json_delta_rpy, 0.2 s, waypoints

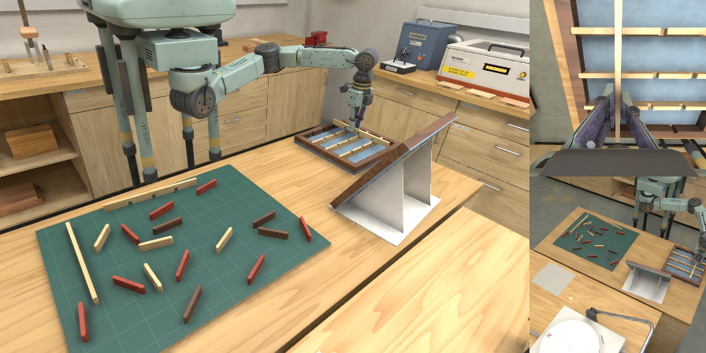R 481 528 57, 0 0 -100, 3 -100 0, 7. Base. Camera 1146 -441 548, -65 53 -55, 61 79 4

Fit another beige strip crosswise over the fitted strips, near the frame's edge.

{"arm": {"position": {"x": -0.7, "y": 0.2, "z": -2.2}, "grip": 0.00}, "base": {"forward": -0.1, "left": 0.0, "turn_left": 0.0}}
